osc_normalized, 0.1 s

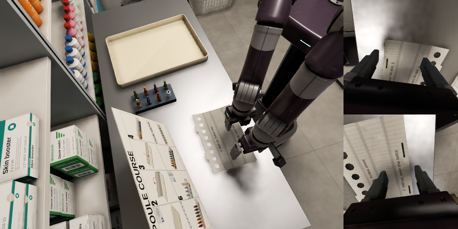R 437 135 47, -3 1 -100, -97 22 3, 61. L 476 244 50, 11 -3 -99, 97 -22 11, 94. Base. Camera 772 361 794, -16 -46 -87, -87 48 -9

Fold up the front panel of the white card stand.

[-0.001, -0.002, -0.073, 0.004, -0.002, -0.004, -0.30, 0.005, 0.001, -0.050, 0.009, 0.003, -0.007, -1.00, 0.000, 0.000, 0.000]
